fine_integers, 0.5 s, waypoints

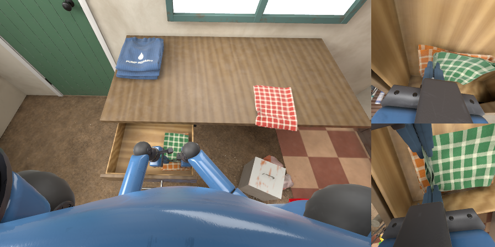R 330 25 726, 7 16 -99, 100 1 7, 5. L 329 120 722, 7 -34 -94, 100 1 7, 6. Base. Camera 95 3 1595, 47 2 -88, 4 -100 0
33049,2465,72629,-21529,-21904,-2453,474,32932,11960,72220,20020,20044,-2829,593,0,0,0

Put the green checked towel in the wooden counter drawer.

32716,2436,72886,-21427,-21758,-2089,2579,32541,11946,72507,20075,20204,-3126,2493,-3,10,2
